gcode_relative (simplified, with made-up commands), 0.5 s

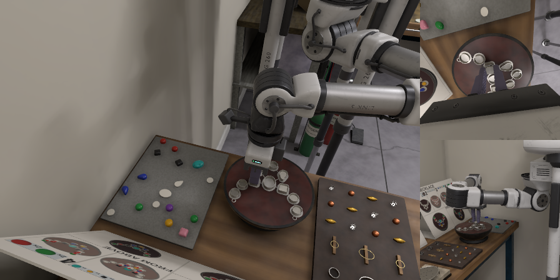R 599 -94 99, 0 0 -100, -100 0 0, 17. Camera 994 -75 590, -67 -22 -71, -32 95 1

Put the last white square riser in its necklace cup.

G91 G1 X0.3 Y0.8 Z-5.4 A0.0 B0.0 C0.0 S14.1
